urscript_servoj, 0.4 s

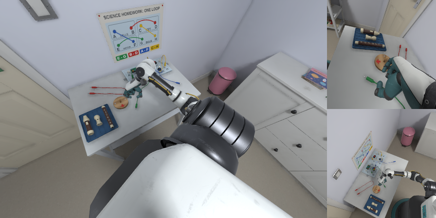R joints 14 36 107 65 -87 -21, 442 -289 58, -20 14 -97, 75 66 -6, 16, tips 17 25 106, 17 69 108, 6 43 74, -10 40 66, -21 39 59. Torso joints 278. Base. Head -52 57. Camera 76 -60 639, 26 -43 -87, -78 -62 7
servoj([0.2388, 0.6297, 1.8652, 1.1419, -1.5227, -0.3708])
rq_move(211)
set_thumb([0.017, 0.025, 0.106])
set_index([0.017, 0.069, 0.108])
set_middle([0.006, 0.043, 0.074])
set_ring([-0.010, 0.040, 0.066])
set_little([-0.021, 0.039, 0.059])
set_torso([0.278])
set_base([0.000, 0.000, 0.0000])
set_head([-0.9055, 0.9914])

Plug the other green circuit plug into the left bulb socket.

servoj([0.2847, 0.6205, 1.6108, 1.4164, -1.5775, -0.4745])
rq_move(212)
set_ring([-0.010, 0.041, 0.066])
set_head([-0.9028, 0.9914])
